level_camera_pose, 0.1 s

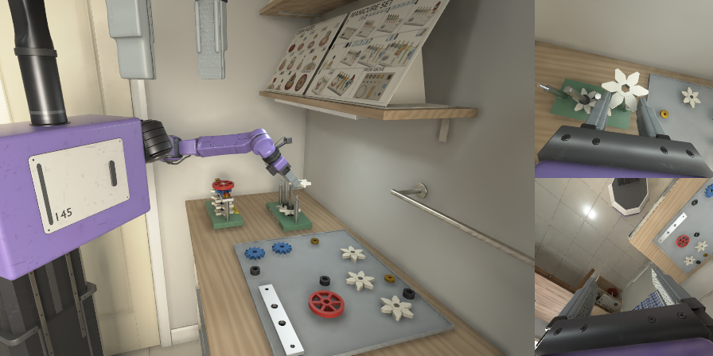R -80 -9 306, 0 100 0, 39 0 92, 94. L 102 379 1153, 61 76 21, 33 0 -94, 46. Base. Camera 572, 0 30 95, 100 -1 0
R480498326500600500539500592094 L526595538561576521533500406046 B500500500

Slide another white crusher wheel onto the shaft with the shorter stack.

L517594554562576517526500404036
